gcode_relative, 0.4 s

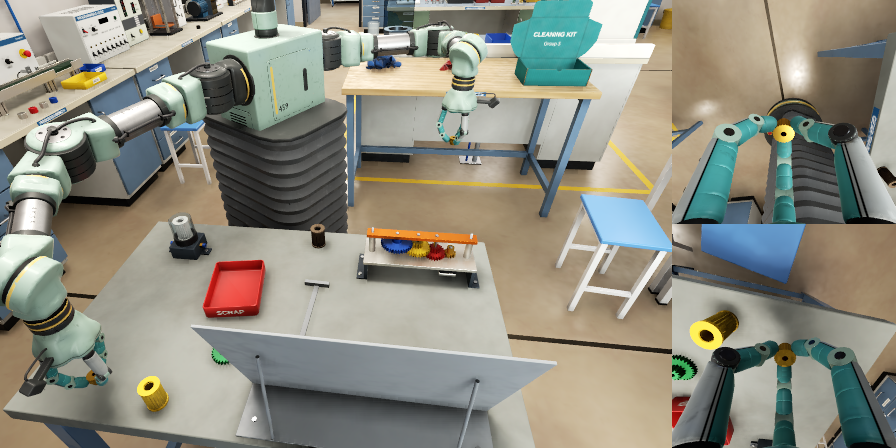R 306 -744 73, 1 0 -100, -98 -22 -1, 19, tips 0 -16 146, 16 9 146, -15 9 146. L 473 284 179, 0 0 -100, 79 -62 0, 19, tips 0 17 146, 15 -9 146, -15 -8 146. Base. Camera 890 -750 687, -52 60 -61, 77 63 -3

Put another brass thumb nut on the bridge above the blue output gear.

T1 G91 G1 X-0.6 Y0.1 Z18.5 A0.0 B0.0 C0.0 S4.1
T2 G91 G1 X0.0 Y0.0 Z0.0 A0.0 B0.0 C0.0 S4.1
T2 M100 (index) -0.1 -0.3 1.0
